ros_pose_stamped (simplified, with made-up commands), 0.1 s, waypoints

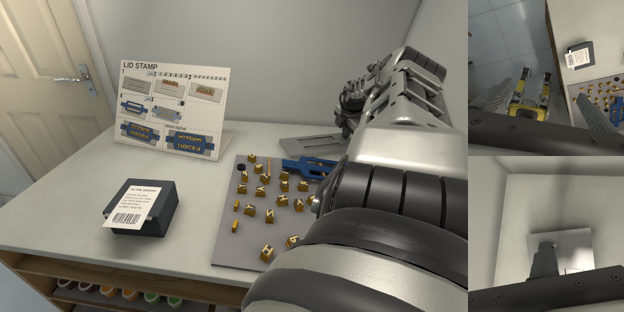R 146 -867 895, -2 -44 -90, -76 59 -27, 0. L 402 -42 1276, 0 0 -100, 0 -100 0, 110. Base. Head -55 35. Camera 91 -71 1278, 47 -67 -58, -82 -58 0
right_pose: {position: {x: 0.1456, y: -0.8674, z: 0.8946}, orientation: {x: 0.406, y: -0.886, z: 0.198, w: 0.104}}
right_gripper: {position: 0.0000}
left_pose: {position: {x: 0.4017, y: -0.0415, z: 1.2758}, orientation: {x: 1.000, y: 0.000, z: 0.000, w: 0.000}}
left_gripper: {position: 0.1100}
base: {forward: 0.0000, left: 0.0000, turn_left: 0.000}
head: {pan: -0.953, tilt: 0.615}

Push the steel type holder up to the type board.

right_pose: {position: {x: 0.1387, y: -0.8592, z: 0.8907}, orientation: {x: 0.406, y: -0.887, z: 0.195, w: 0.104}}
left_pose: {position: {x: 0.4016, y: -0.0417, z: 1.2757}, orientation: {x: 1.000, y: 0.000, z: 0.000, w: 0.000}}
head: {pan: -0.949, tilt: 0.614}
